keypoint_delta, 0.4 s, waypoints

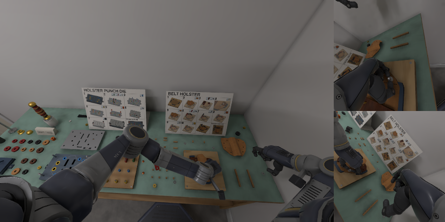R 424 575 200, 0 100 0, -37 0 93, 35, tips 15 13 111, 15 81 112, 6 43 74, -10 41 66, -21 39 60. L 241 747 197, 0 100 0, -86 0 -52, 6, tips 17 -31 107, 18 -60 108, 6 -44 64, -10 -42 58, -22 -41 52. Base. Head 3 48. Camera 768, 0 74 67, 100 0 0

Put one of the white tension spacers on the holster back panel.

R500500500501500496498500504t500501499i500500499m500500500l500499499 L500500500496501497504501503t500503500i499495500m500500502r500500501l500500500 B500500500 E501500
